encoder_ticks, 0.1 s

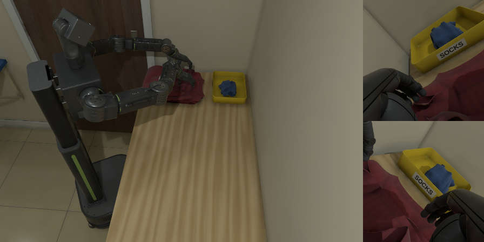R joints 77 -4 -95 56 44 -67 89, 632 85 97, 2 10 -99, 97 -24 0, 63, tips 13 2 105, 17 77 106, 3 77 105, -10 78 102, -23 79 90. L joints 63 37 -67 64 68 -44 9, 683 221 96, 4 -12 -99, -96 28 -7, 63, tips 13 -1 105, 18 -77 106, 3 -77 105, -11 -78 102, -23 -78 91. Torso joints 747. Base. Camera 67 -1091 1265, 27 59 -76, 91 -41 1
2919,2001,963,2683,2546,1282,3057,63,13,2,105,17,77,106,3,77,105,-10,78,102,-23,79,90,2762,2466,1287,2777,2819,1543,2152,63,13,-1,105,18,-77,106,3,-77,105,-11,-78,102,-23,-78,91,747,0,0,2048

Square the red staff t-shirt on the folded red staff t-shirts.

2911,1963,969,2622,2538,1282,3086,55,13,6,105,18,74,106,3,72,105,-10,73,102,-23,74,91,2758,2462,1300,2756,2877,1540,2080,56,13,-4,105,18,-73,106,3,-73,105,-11,-74,102,-23,-75,92,747,0,0,2048
